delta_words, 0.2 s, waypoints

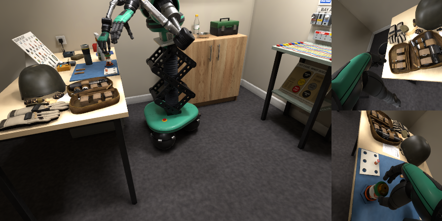R -458 334 1481, 0 100 0, -22 0 -98, 42, tips 15 18 124, 24 76 125, 6 75 125, -10 40 66, -22 39 59. L -229 175 1038, 0 100 -1, 69 1 73, 96, tips 15 12 123, 21 -106 124, 4 -106 125, -12 -107 122, -28 -104 102. Base. Camera 1207, -3 51 86, 100 5 0

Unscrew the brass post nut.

R right 1 down 1 cw 15 open 1t500500500i500500500m500500500r500500500l501500500 L right 0 B500500500
